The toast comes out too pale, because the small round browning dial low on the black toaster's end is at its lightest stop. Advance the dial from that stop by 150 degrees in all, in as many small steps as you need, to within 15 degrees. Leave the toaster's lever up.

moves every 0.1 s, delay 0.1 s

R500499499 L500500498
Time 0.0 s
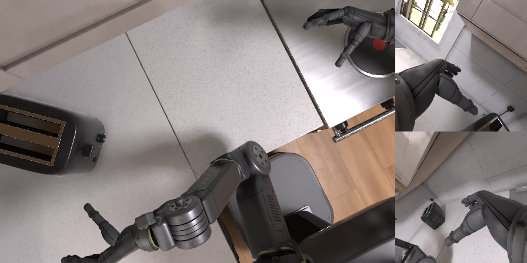C587 R565664304423525441440504580080t513490603i518589604m503590605r489590602l476588586e667700285 L448652212410526534535500594081t513510603i518411604m503410605r489410602l476412586e532704241

R502500500
R501501499e501498498 L501500499e504500497
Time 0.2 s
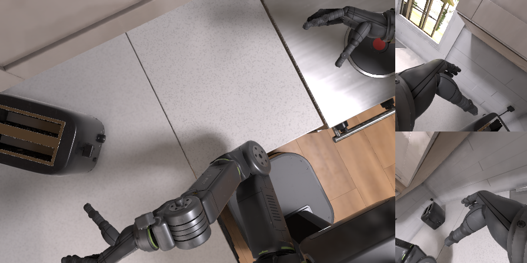C587 R566664304423525441440504580080t513490603i518589604m503590605r489590602l476588586e667700285 L449652212410526534535500594081t513510603i518411604m503410605r489410602l476412586e532704241

Re501495496 L499501498e506499495
Re502492494 Le509498493
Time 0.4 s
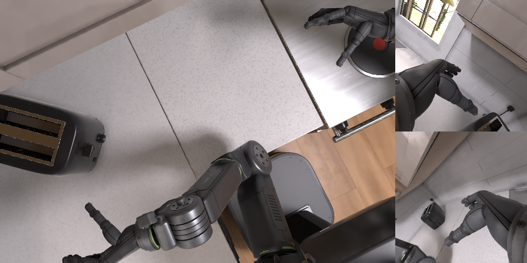C587 R566665304423525441440504580080t513490603i518589604m503590605r489590602l476588586e668699285 L449652212410526534535500594081t513510603i518411604m503410605r489410602l476412586e533704240

Re503490493 Le511497491
R500499498e503489493 L500500499e511496491
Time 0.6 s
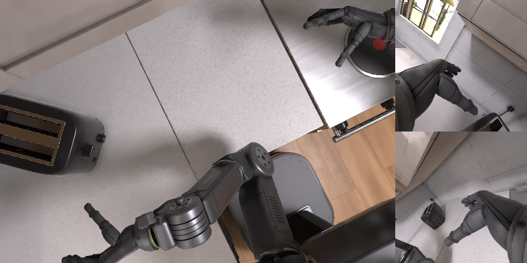C587 R566664304423525441440504580080t513490603i518589604m503590605r489590602l476588586e668698284 L449652212410526534535500594081t513510603i518411604m503410605r489410602l476412586e535704239

Re503490493 L500499499e511495491
Re502492495 Le509496493
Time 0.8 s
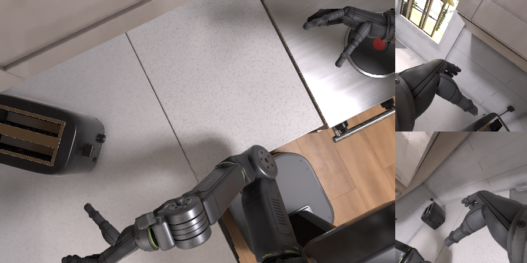C587 R566664304423525441440504580080t513490603i518589604m503590605r489590602l476588586e669696282 L449652212410526534535500594081t513510603i518411604m503410605r489410602l476412586e537703237

R500499499
hold
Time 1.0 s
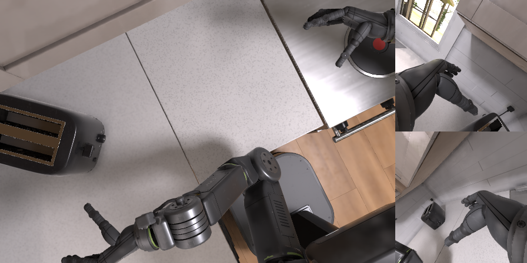C587 R566664304423525441440504580080t513490603i518589604m503590605r489590602l476588586e670695282 L449652212410526534535500594081t513510603i518411604m503410605r489410602l476412586e538702236

hold
hold
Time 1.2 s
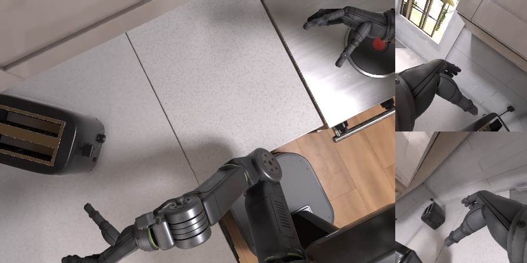C587 R566664304423525441440504580080t513490603i518589604m503590605r489590602l476588586e669695282 L449652212410526534535500594081t513510603i518411604m503410605r489410602l476412586e538702236

R500499498
hold
L500499498
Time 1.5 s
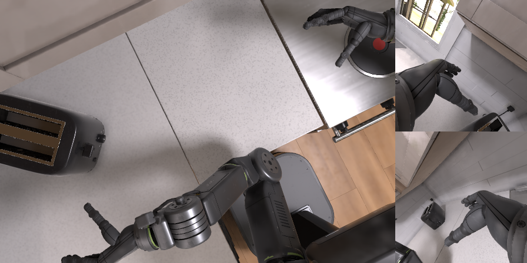C587 R566664304423525441440504580080t513490603i518589604m503590605r489590602l476588586e670695282 L449652212410526534535500594081t513510603i518411604m503410605r489410602l476412586e538702236

L500498498
R500500499e500498499 L500496498e501497499
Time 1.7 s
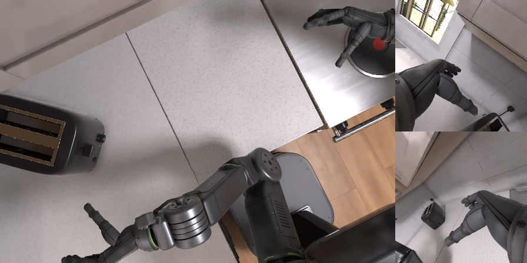C587 R566664304423525441440504580080t513490603i518589604m503590605r489590602l476588586e670695282 L449652212410526534535500594081t513510603i518411604m503410605r489410602l476412586e538702236

Re500496497 L500493499e501493499
Re501494495 L500489499e501489499
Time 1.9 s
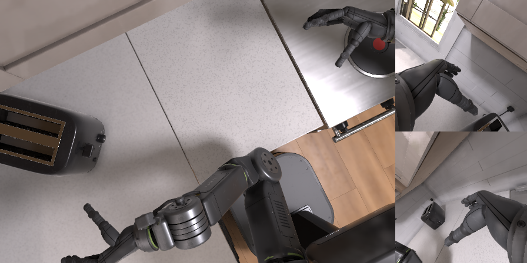C587 R566664304423525441440504580080t513490603i518589604m503590605r489590602l476588586e670694281 L449651212410526534535500594081t513510603i518411604m503410605r489410602l476412586e538701236

R500500498e502492494 L500486498e501486499
Re502490493 L500482498e501482500
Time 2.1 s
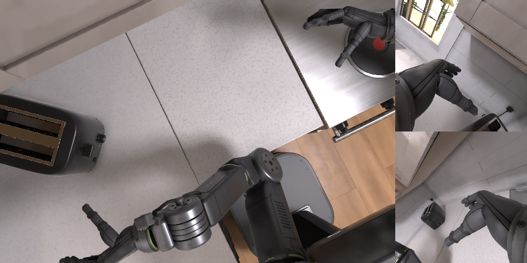C587 R566664304423525441440504580080t513490603i518589604m503590605r489590602l476588586e670693280 L449648212410526534535500594081t513510603i518411604m503410605r489410602l476412586e538699236

Re502488492 L500479498e501479500
Re502487491 L500477499e501477500
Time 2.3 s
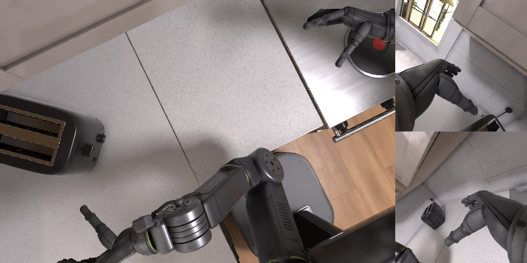C587 R566664304423525441440504580080t513490603i518589604m503590605r489590602l476588586e671691279 L449645212410526534535500594081t513510603i518411604m503410605r489410602l476412586e538695236

Re502485491 L500475499e500476500
Re502485491 L500474499e500475500
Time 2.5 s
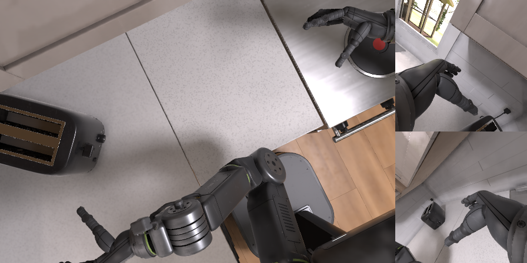C587 R566664304423525441440504580080t513490603i518589604m503590605r489590602l476588586e671688277 L449641212410526534535500594081t513510603i518411604m503410605r489410602l476412586e538691236

Re502485491 L500474498e500475500
Re501485491 L500474498e500475500
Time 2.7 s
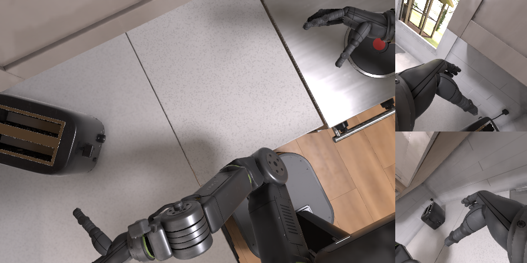C587 R566664304423525441440504580080t513490603i518589604m503590605r489590602l476588586e672686275 L449636212410526534535500594081t513510603i518411604m503410605r489410602l476412586e538687236

Re500485491 L500475498e501476499
Re500485492 L500477498e501477499
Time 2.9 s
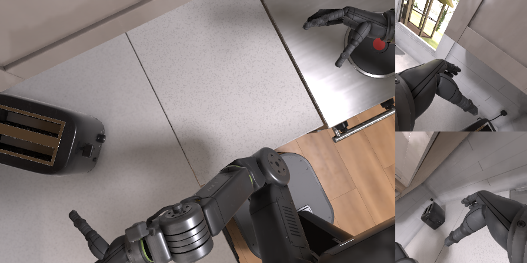C587 R566664304423525441440504580080t513490603i518589604m503590605r489590602l476588586e672683274 L449632212410526534535500594081t513510603i518411604m503410605r489410602l476412586e538682236

Re500487493 L500480499e501480499
Re500489494 L500483499e501483500
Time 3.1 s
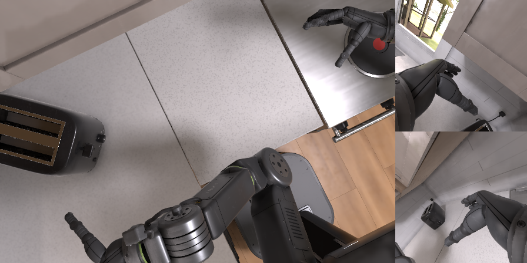C587 R566664304423525441440504580080t513490603i518589604m503590605r489590602l476588586e672681272 L449628212410526534535500594081t513510603i518411604m503410605r489410602l476412586e538679236

R500499499e499491496 L500486499e500487500
R500498499e499494498 L500490498e500490500
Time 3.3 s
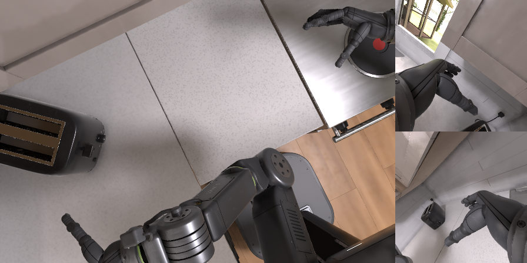C587 R566664304423525441440504580080t513490603i518589604m503590605r489590602l476588586e672679271 L449626212410526534535500594081t513510603i518411604m503410605r489410602l476412586e538676236

hold
hold
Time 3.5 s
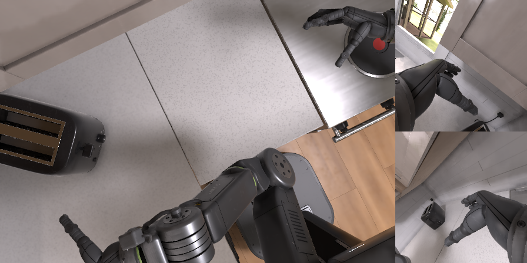C587 R566664304423525441440504580080t513490603i518589604m503590605r489590602l476588586e672678271 L449625212410526534535500594081t513510603i518411604m503410605r489410602l476412586e538675236

R500499498
L500499499
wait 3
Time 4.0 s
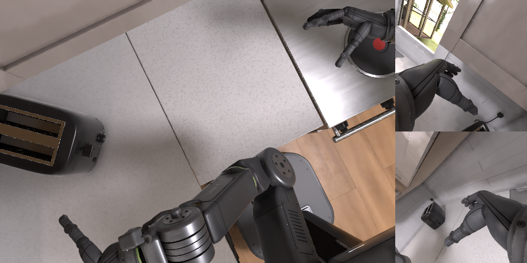C587 R566664304423525441440504580080t513490603i518589604m503590605r489590602l476588586e672678271 L449624212410526534535500594081t513510603i518411604m503410605r489410602l476412586e538675236

Lm500503500
Li498500500m500520498r500513501l500504502
Li496500500m501543484r500537494l502524506
Li496500500m502548463r502553471l505549493
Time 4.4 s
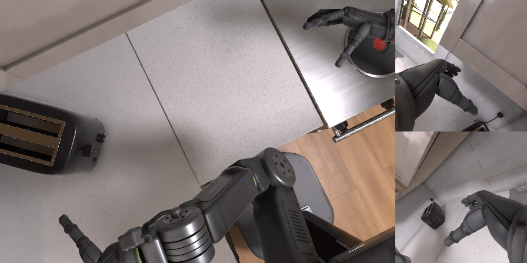C587 R566664304423525441440504580080t513490603i518589604m503590605r489590602l476588586e672678271 L449624212410526534535500594081t513510603i517411604m503422605r489417603l477415587e538675236

Li497500500m501531462r502542456l506551470
Lm501512475r502521463l504531460
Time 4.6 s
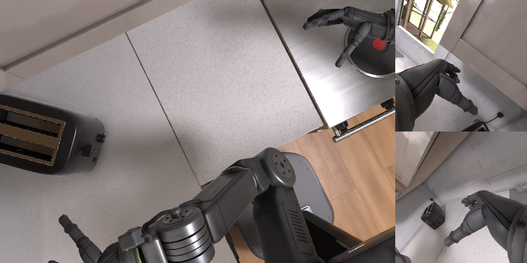C587 R566664304423525441440504580080t513490603i518589604m503590605r489590602l476588586e672678271 L449624212410526534535500594063t513510603i514411604m504458581r490456587l479449588e538675236

Ll501508470
Lm500501496l500500489
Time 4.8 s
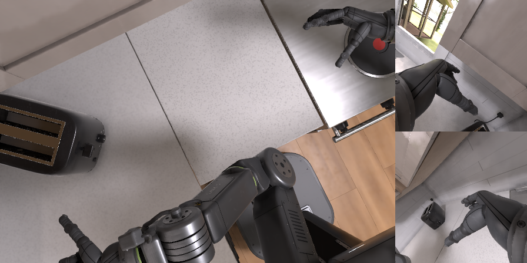C587 R566664304423525441440504580080t513490603i518589604m503590605r489590602l476588586e672678271 L449624212410526534535500594061t513510603i513411604m505463566r491467561l482469557e538675236

Lt500499500i500501500r500499496l500499496
L500504503497500501500t500493501i500507501e500510491
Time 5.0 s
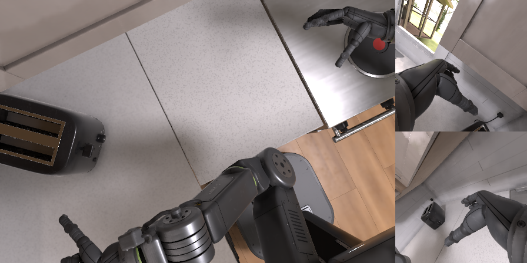C587 R566664304423525441440504580080t513490603i518589604m503590605r489590602l476588586e672678271 L449624212410526534535500594061t513511603i513411604m505463564r491467559l482468552e538675236

L499510509492499501500t500491502i500509502m500500499e500522481
L499519517486499503500t500480503i500519503m500500498r500500498l501500498e500537465
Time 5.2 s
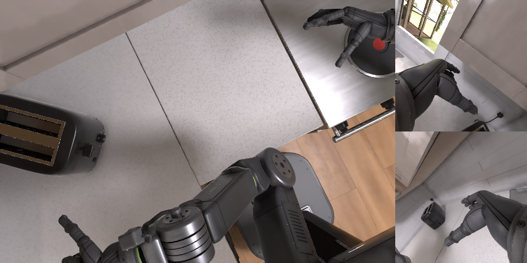C587 R566664304423525441440504580080t513490603i518589604m503590605r489590602l476588586e672678271 L449625213409526533535502594055t513507604i513416605m505463563r491466556l482467550e538678234

L499526525480499505500t500496500i500504500m500500499r500500499l501500500e499547451
L500535532473500510500t500490501i500510501r500500499e496554432
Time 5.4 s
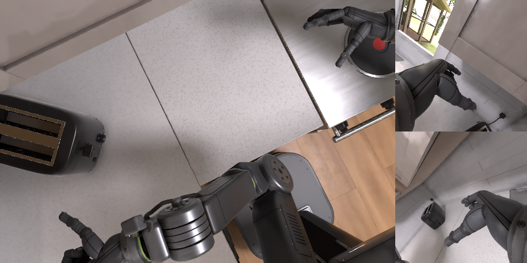C587 R566664304423525441440504580080t513490603i518589604m503590605r489590602l476588586e672678271 L449628216409527530534511593041t513497606i513425607m505463562r491466556l482467549e538685226

L500542538468502514500t500507499i500493499l500500501e489553415
L502547542465507518500t500498500i500503500e483545405
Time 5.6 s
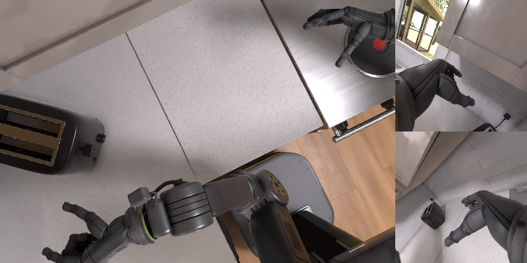C587 R566664304423525441440504580080t513490603i518589604m503590605r489590602l476588586e672678271 L449634222407526525532528590038t513496606i513427606m505463562r491466555l482467550e537695213

L503549542465511520500t501483499i501517498m500500498r500500498l500500498e480531405
L505549541466517521500t502466495i503534494m500500497e481519412
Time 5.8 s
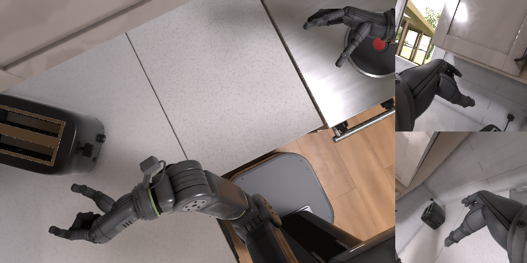C587 R566664304423525441440504580080t513490603i518589604m503590605r489590602l476588586e672678271 L449642229405521523531550581040t513497606i513426606m505463562r491466555l482467550e533701197

L506548539466521522500t500506499i500493499m500500501r500500501l500500501
L508547537467525522500t499514499i498484500m500500502l500500501
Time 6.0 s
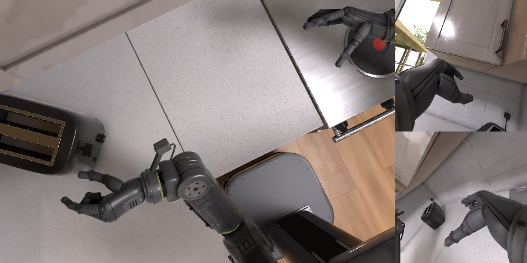C587 R566664304423525441440504580080t513490603i518589604m503590605r489590602l476588586e672678271 L450650237405514528530569566008t514476604i515448604m505463560r492466554l482467548e530703183

L509545535468528522500t499524500i498474501
L509543533468531520500
